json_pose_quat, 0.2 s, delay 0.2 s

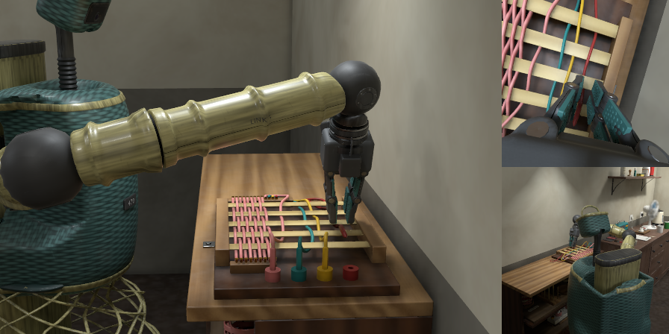R 767 -277 76, -9 27 -96, 95 32 0, 18. Base. Camera 925 -1334 432, -28 92 -26, 96 29 0
{"arm": {"position": [0.767, -0.277, 0.076], "rotation": [0.120, -0.578, -0.803, -0.085], "gripper": 0.018}, "base": [0.000, 0.000, 0.000]}

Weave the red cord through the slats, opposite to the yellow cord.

{"arm": {"position": [0.764, -0.271, 0.064], "rotation": [0.110, -0.581, -0.803, -0.079]}}
